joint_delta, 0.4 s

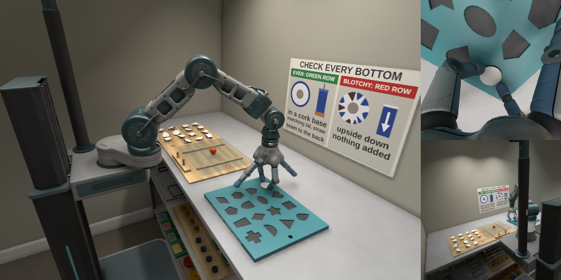R joints 59 -39 41 90 0 49 -101, 558 -296 33, 0 0 -100, 16 99 0, 36, tips 0 -28 158, 122 0 140, 0 27 158, -122 0 140. Torso joints 589. Base. Camera 25 -924 558, 39 83 -40, 90 -43 -1

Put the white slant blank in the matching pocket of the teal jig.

R486471415549501535548494t500501500i501500499m500495500r499500499
